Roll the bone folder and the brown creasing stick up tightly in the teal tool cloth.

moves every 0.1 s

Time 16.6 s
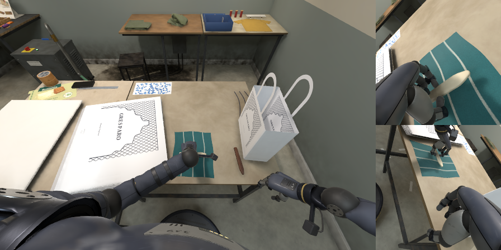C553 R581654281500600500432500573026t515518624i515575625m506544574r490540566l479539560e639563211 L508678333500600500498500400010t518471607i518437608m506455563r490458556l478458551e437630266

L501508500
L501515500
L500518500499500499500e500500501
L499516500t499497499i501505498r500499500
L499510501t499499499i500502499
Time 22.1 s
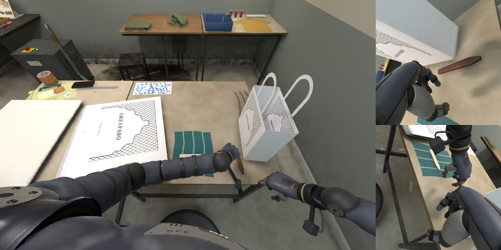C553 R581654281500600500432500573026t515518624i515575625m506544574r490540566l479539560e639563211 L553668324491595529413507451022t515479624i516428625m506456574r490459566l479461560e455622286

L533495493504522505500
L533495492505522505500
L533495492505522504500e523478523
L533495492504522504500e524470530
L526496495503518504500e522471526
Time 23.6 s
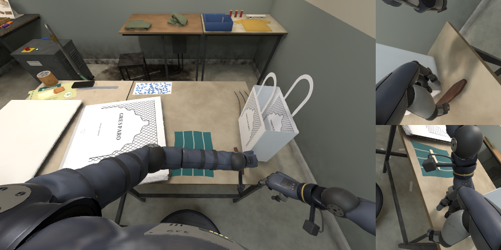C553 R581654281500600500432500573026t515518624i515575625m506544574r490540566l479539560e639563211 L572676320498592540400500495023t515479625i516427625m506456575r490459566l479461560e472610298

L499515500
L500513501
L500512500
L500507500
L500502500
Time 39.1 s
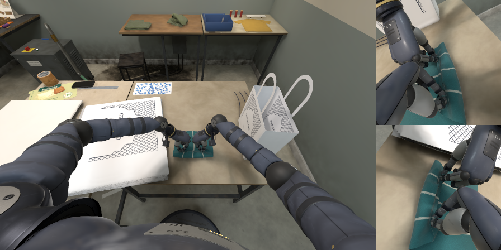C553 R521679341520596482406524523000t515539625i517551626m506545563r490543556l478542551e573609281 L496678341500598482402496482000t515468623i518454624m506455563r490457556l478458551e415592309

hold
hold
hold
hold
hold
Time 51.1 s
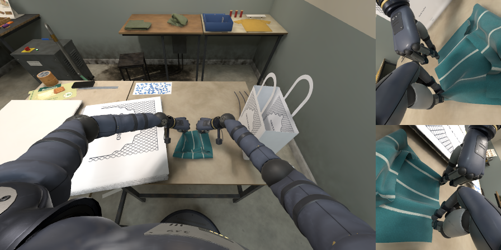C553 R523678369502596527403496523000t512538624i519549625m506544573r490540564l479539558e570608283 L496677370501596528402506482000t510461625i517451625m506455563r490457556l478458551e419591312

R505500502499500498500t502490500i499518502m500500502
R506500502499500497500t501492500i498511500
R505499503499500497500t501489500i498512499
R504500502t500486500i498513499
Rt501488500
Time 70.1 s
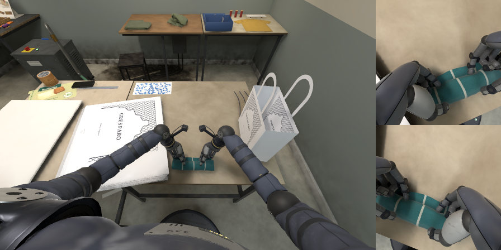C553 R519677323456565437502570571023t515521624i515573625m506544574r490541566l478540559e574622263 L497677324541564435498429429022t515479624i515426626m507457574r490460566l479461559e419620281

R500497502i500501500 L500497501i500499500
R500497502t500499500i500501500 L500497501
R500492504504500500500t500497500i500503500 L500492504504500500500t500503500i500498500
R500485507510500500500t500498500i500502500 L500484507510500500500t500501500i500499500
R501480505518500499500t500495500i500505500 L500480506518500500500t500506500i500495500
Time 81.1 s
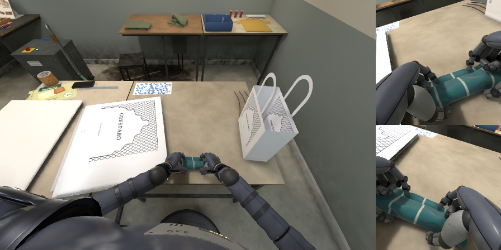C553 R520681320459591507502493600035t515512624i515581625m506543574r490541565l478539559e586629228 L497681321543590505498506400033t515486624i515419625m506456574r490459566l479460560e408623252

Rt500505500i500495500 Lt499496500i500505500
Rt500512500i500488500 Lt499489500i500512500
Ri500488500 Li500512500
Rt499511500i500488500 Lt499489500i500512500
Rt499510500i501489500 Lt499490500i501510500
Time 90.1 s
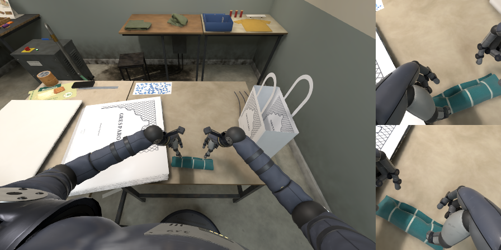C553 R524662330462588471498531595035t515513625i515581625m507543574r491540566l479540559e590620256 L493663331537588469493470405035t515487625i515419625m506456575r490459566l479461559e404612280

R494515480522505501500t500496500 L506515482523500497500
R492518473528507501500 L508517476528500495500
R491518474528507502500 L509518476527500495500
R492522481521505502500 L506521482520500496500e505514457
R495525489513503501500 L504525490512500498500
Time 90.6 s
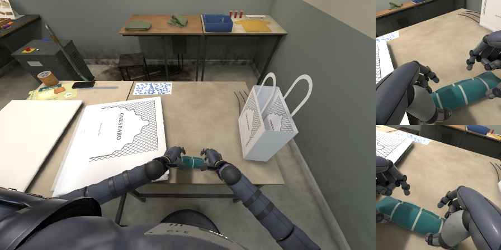C553 R520673321459590513508489599038t515510625i515583625m507543574r491540566l479540559e588628229 L496673323543590507492511401038t515489625i515417625m506456575r490459566l479461559e403619259

R498526496506501500500 L501526497506500499500
R499522499t500506500i500495500 L501522499t500494500i500505500
R500512500t500513500i500488500 L500512499t500487500i500512500
Ri500488500 Li500512500
Rt500511500i500488500 Lt500489500i500512500
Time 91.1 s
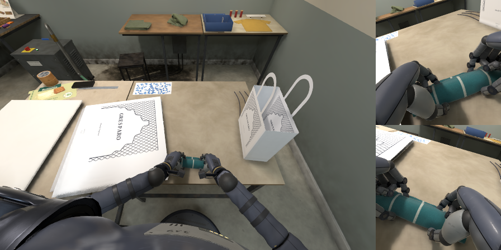C553 R519680320459590516508486599021t515521625i515572625m507543574r491540566l479540559e584629224 L497680322544590510492514401021t515478625i515428626m506457575r490459566l479461559e406622252

Rt500510500i500488500 Lt500490500i500512500
R500501500t500510500i500495500 Lt500496500i500503500
Rt500504500i500494500 Lt501495499i501506499m500500499l500500499
Ri500498500 L500500500t501491497i501510497m500500497r500500497l500500497
Rt501504498i501492498r500500499 Lt501490497i501512497
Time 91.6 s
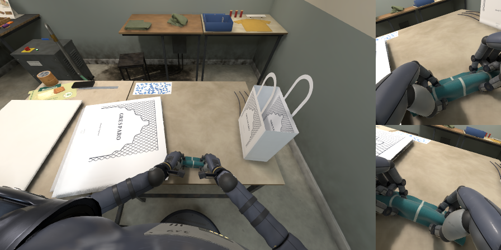C553 R519680320459590516508486599010t515529625i515564626m507543574r491540566l479540559e584629223 L497680322543590510492514401009t515470624i516437625m506456573r490460564l479461558e406622252

Rt501510497i502488497m500500497r500500497l500500497 Lm500500497r500500497
Rt501511497i502488497 Lm500500497r500500497l501500498
Rm500500497r500500497l501500497 Lm500500497l501499498
Rm500500497r500500497l501501498 L500502500m500500497r500500497l501499498
Rm500500497l501501498 Lm500500497r500500497l500500498
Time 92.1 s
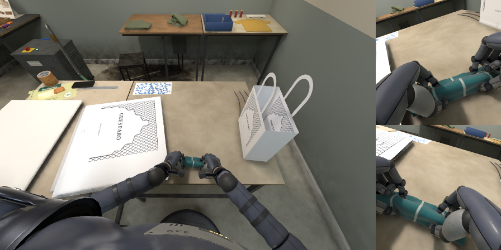C553 R519680320459590516508486599008t515530624i516561626m507543570r491540561l479540556e584629223 L497680322544589510492515401008t516470624i515438625m506456568r491460560l479460554e406622253

Rm500500497r500500497l500500498 Lm500500497l500500498
Rt501511497m500500497r499500497l500500498 Lm500500497r499499497l500500498
R500502499i502489496m500500497l500500498 L500502499m500500497l500499498
Rm500500497r500501498l500501498 Lm500500497
Rm500500497r500501498l500501498 L500503499m500499498r500499499l500499499
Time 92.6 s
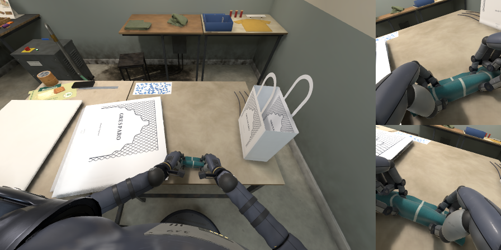C553 R519680320459590516508486599009t516529624i516563626m507543565r490540558l479541552e584629223 L497680322544589510492515401008t516470624i515438625m507456564r490459557l479459552e406622252

Rm500501498 Lr500499499
Rr500501499 Lt500491498m500499499l500499499
Rm500501499r500502499 Lr500498499
R500502499 L500503499
hold
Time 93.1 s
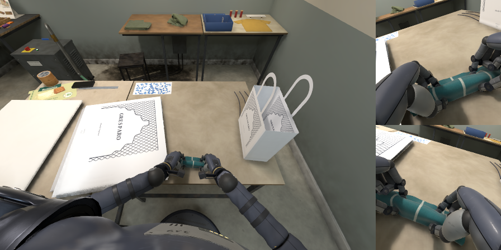C553 R519680320459590516508486599010t516530624i516563626m507545563r490542556l478541551e584629223 L497680322544589510492515401008t516470624i515437625m507455563r490457556l478458551e406622252

Rr499501499
R500502500
hold
hold
R500500501495500500500 L500501501495500501500
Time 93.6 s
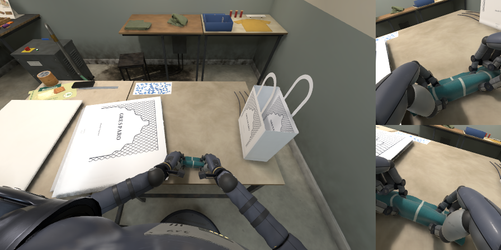C553 R519680320459590516508486599010t516529624i516563626m507545563r490543556l478541551e584629223 L497680322544590509492514401008t516469624i515437625m507455563r490457556l478458551e406622252

R500497504488500501500 L501497504488500501500
R500495507481500502500 L501495507481500502500
R500494508477500502500i501488497 L500494508476500502500
R500494509473500502500 L500496508473501502500
R501496509470500502500 L500497509470501502500
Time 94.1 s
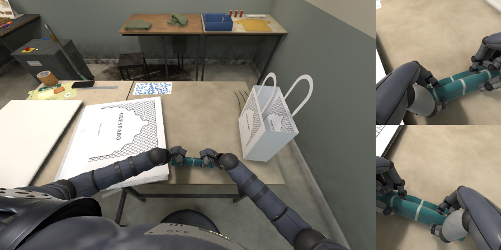C553 R520678322456588481509526596009t515530624i516562626m507545563r490543556l478541551e587627240 L497678324541588474492475404007t515469624i516439625m507455562r490457556l478458551e405617270

R501497510469499503500 L500498509468500503500
R500499510468499503500 L501499509468500503500i501508498
R500500510469500503500 L502500509469501503500
R500501509472500502500 L501502509472501502500t500497499
R501502507476500502500 L501502507476500502500t500497499i500503499
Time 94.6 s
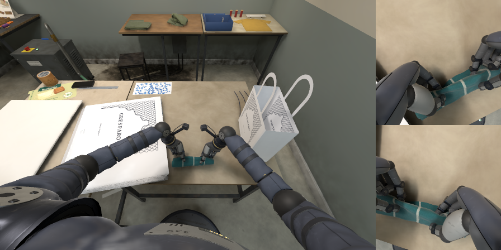C553 R520677325452562438506572569007t515531624i516561625m507545563r490543556l478541551e578620263 L497677327537563431494428431000t515462622i517446623m507455562r490457556l478458551e416614289

R501503505480500501500 L501502505479500502500e525496521
R500502503486500501500 L501501503486500501500t500498500e518496515
R500501501 Li500502500
Lt500499500
Lt500500501i500501500m500500501r500501501l500501501
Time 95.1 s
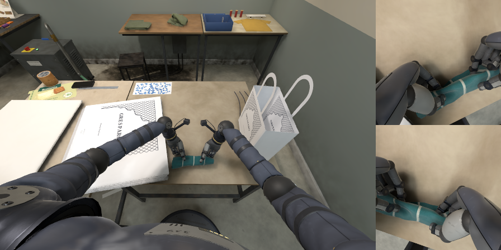C553 R520678326451551429504583556007t515531624i516561625m507545563r490543556l478541551e572616273 L497677327536551422495417444000t515462622i516445624m507455562r490457556l478458551e423613295

Lt500502501i500499501m500501502r500501502l501501502
L500501500t500501501m500501504r500501503l501501503
R500500501502500499500t501509498i501491497r500500501 L500501501502500500500t500501500m500500502l500500501
R500499503508499499500t501505499i501496498m500500502r500499502l501499502 L500500503507500500500t500504500i499497500m500499504r500500503l500500502
R500499505513499499500t501497500i500505500m499499507r500498505l501498505 L500500504512500500500t500508501i499492501m500500505r499500504l501503503
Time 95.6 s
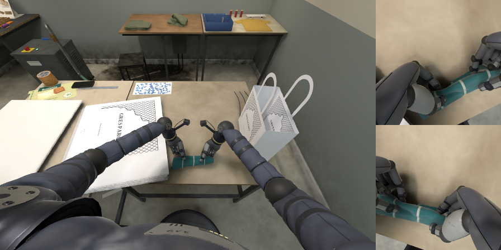C553 R520678327453557432505578562008t515530624i516562625m507544564r490542557l479541552e573617271 L497678328536556426495421438001t515465623i516443625m507455567r490458560l478459554e422613294

R501499506516500499500t501495500i500507500m500497508r500498508l501497506 L500499505515500499500t500511501i499488500m500501504r500502506l501502506
R501498507516500499500t500493500i499508500m500499508r500499507l500499506 L500498507516500498500t500507501i499492500m500500502
R501498508515500499500t499493500i499507500e513504488 L501498508516500498500t500508500i499492500m500500502r500501503
R500498509514501499500t500494500i500506500m499501503r500500502 L501499509515500499500t500505500r500500502
R501499508514501499500t500495500i500504500r500500501 L501499509514500499500t500507500i500493500m499500502l500500501
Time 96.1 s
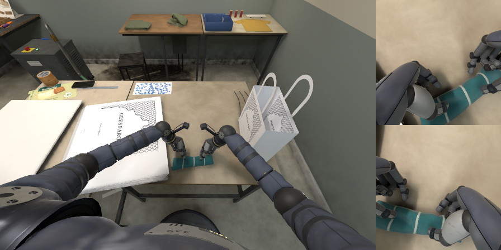C553 R520677332454574451507558581021t515522624i515573625m506543573r490540565l479539559e579619265 L498678333538574444493442419019t515477624i515430625m507456571r490460566l479461559e416613290

R501498508513500499500t500494500i500505500r500500501 L501498508512500499500m499500502
R501497509511500499500 L500497508511500499500t500505500i500494500
R500493508509500499500t500496500i500504500 L500493508509500499500t500505500i500495500m500500502
R501485507507500499500 L501484507507500499500
R502477503507499499500t500498500i500502500 L498477504507501500500t500504500i500497500
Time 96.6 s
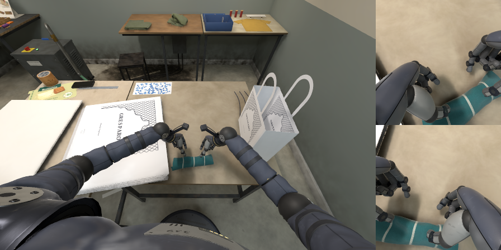C553 R521673336456582465507543590030t515516624i515578625m506543574r490540566l479539559e582621261 L498673338539582457492457410030t515484624i515422625m506456574r490460566l479461560e413613288

R506472497509498499500 L494473498509502501500t500502500
R509472490510496498500i500501500 L490473492510503501500
R510475487510495497500 L488474489510504501500
R508482488508496498500 L490481490508504501500e480489494
R504491494 L495492494504503500500
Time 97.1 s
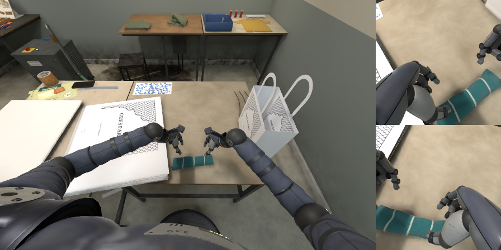C553 R525661332461589476503527596031t515515624i515579625m506543574r490540566l479539559e591620255 L493661335535589470487472405032t515486624i515421625m506456574r490460566l479461560e403608285

L499498499
hold
L500500501
hold
hold
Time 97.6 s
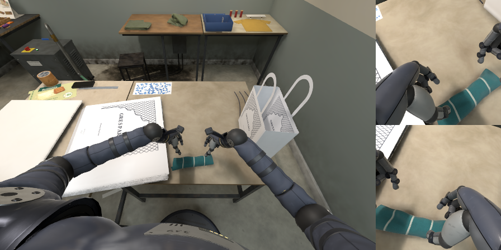C553 R525661332460589476503527596031t515515624i515579625m506543574r490540566l479539559e591620255 L493661335535588469487472405032t515486624i515421625m506456574r490460566l479461560e402607285

L500500501
hold
hold
hold
R507491489502497498500 L491491490503502501500
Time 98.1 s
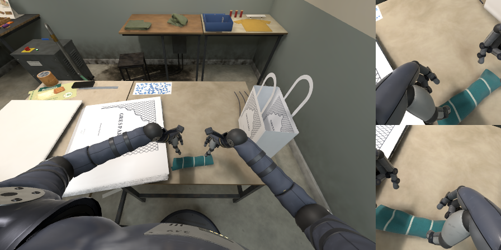C553 R525661332461589476502527596031t515515624i515579625m506543574r490540566l479539559e591620254 L493661334535589469486472405032t515486624i515421625m506456574r490460566l479461560e402607285

R514482478505494497500 L483482481506505502500
R519476471507492496500 L478476474507508502500
R520475469507492497500 L477474471507509503500
R519476471506492497500 L477475473507508503500
R516480475505492497500 L480479478506507502500
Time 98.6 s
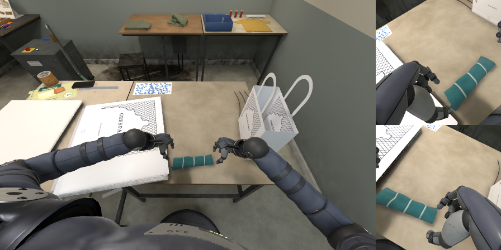C553 R535649317470594482490515598031t515515624i515579625m506543574r490540566l479539559e605616244 L480649322527594478475485405032t515486624i515421625m506456574r490460566l479461560e387597278

R509488486 L488488487504505501500
R503496495
hold
R500500501500500500500 L501500501499500500500
hold
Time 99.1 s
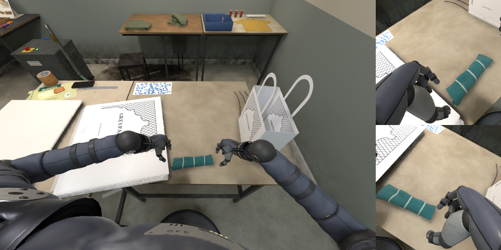C553 R537646315471594483488514598031t515515624i515579625m506543574r490540566l479539559e609614241 L478646319526594479472486405032t515486624i515421625m506456574r490460566l479461560e384593276

hold
hold
hold
hold
hold
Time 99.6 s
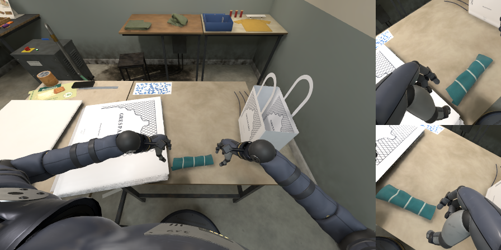C553 R537646315471594483488514598031t515515624i515579625m506543574r490540566l479539559e609614241 L478646319526594479472486405032t515486624i515421625m506456574r490460566l479461560e384593276

hold
hold
hold
hold
hold
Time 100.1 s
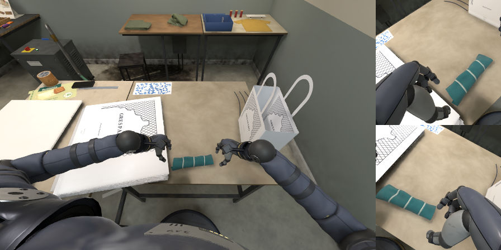C553 R537646315471594483488514598031t515515624i515579625m506543574r490540566l479539559e609614241 L478646319526594479472486405032t515486624i515421625m506456574r490460566l479461560e384593276

hold
hold
hold
hold
hold
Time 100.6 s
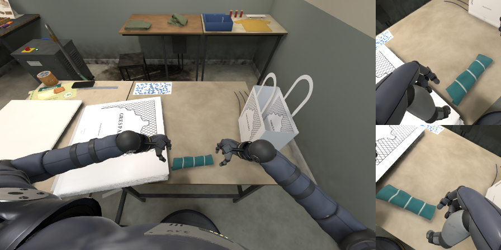C553 R537646315471594483488514598031t515515624i515579625m506543574r490540566l479539559e609614241 L478646319526594479472486405032t515486624i515421625m506456574r490460566l479461560e384593276

done
